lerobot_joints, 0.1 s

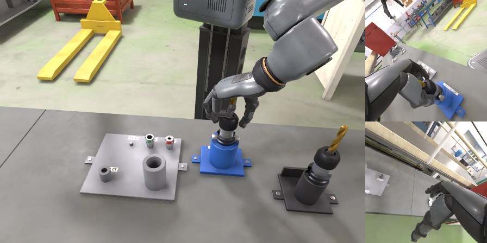R joints 61 72 -21 99 -108 96 -148, 561 -230 343, 0 0 -100, 100 0 0, 96, tips 17 -13 122, 29 106 124, 6 107 125, -18 107 121. L joints 93 81 -96 89 142 -65 -72, 571 288 151, -1 1 -100, -9 100 1, 43, tips 17 -17 124, 26 -77 125, 6 -76 125, -13 -41 65. Torso joints 672. Base. Camera 1011 411 519, -66 -37 -65, -50 87 2
{"right_j1.pos": 61.3, "right_j2.pos": 72.0, "right_j3.pos": -20.9, "right_j4.pos": 99.4, "right_j5.pos": -108.1, "right_j6.pos": 95.6, "right_j7.pos": -147.6, "right_grip.pos": 100, "right_thumb_x.pos": 16.8, "right_thumb_y.pos": -12.7, "right_thumb_z.pos": 121.9, "right_index_x.pos": 29.1, "right_index_y.pos": 105.9, "right_index_z.pos": 123.5, "right_middle_x.pos": 5.6, "right_middle_y.pos": 107.0, "right_middle_z.pos": 124.6, "right_ring_x.pos": -18.0, "right_ring_y.pos": 106.8, "right_ring_z.pos": 121.1, "left_j1.pos": 93.0, "left_j2.pos": 81.0, "left_j3.pos": -95.9, "left_j4.pos": 89.1, "left_j5.pos": 142.5, "left_j6.pos": -65.3, "left_j7.pos": -72.5, "left_grip.pos": 45, "left_thumb_x.pos": 17.0, "left_thumb_y.pos": -16.7, "left_thumb_z.pos": 123.6, "left_index_x.pos": 26.3, "left_index_y.pos": -76.8, "left_index_z.pos": 124.8, "left_middle_x.pos": 5.6, "left_middle_y.pos": -76.3, "left_middle_z.pos": 124.7, "left_ring_x.pos": -13.2, "left_ring_y.pos": -40.5, "left_ring_z.pos": 64.8, "t1.pos": 672.2, "forward.pos": 0.0, "left.pos": 0.0, "turn_left.pos": 0.0}

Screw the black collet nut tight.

{"right_j1.pos": 61.3, "right_j2.pos": 72.0, "right_j3.pos": -21.0, "right_j4.pos": 99.3, "right_j5.pos": -108.2, "right_j6.pos": 95.5, "right_j7.pos": -147.7, "right_grip.pos": 100, "right_thumb_x.pos": 16.8, "right_thumb_y.pos": -12.7, "right_thumb_z.pos": 121.9, "right_index_x.pos": 29.1, "right_index_y.pos": 105.9, "right_index_z.pos": 123.5, "right_middle_x.pos": 5.6, "right_middle_y.pos": 107.0, "right_middle_z.pos": 124.6, "right_ring_x.pos": -18.0, "right_ring_y.pos": 106.8, "right_ring_z.pos": 121.1, "left_j1.pos": 97.9, "left_j2.pos": 89.8, "left_j3.pos": -102.6, "left_j4.pos": 104.5, "left_j5.pos": 131.0, "left_j6.pos": -45.5, "left_j7.pos": -42.9, "left_grip.pos": 45, "left_thumb_x.pos": 16.9, "left_thumb_y.pos": -17.2, "left_thumb_z.pos": 123.6, "left_index_x.pos": 25.9, "left_index_y.pos": -76.9, "left_index_z.pos": 124.8, "left_middle_x.pos": 5.6, "left_middle_y.pos": -75.8, "left_middle_z.pos": 124.6, "left_ring_x.pos": -13.3, "left_ring_y.pos": -40.4, "left_ring_z.pos": 66.4, "t1.pos": 672.2, "forward.pos": 0.0, "left.pos": 0.0, "turn_left.pos": 0.0}
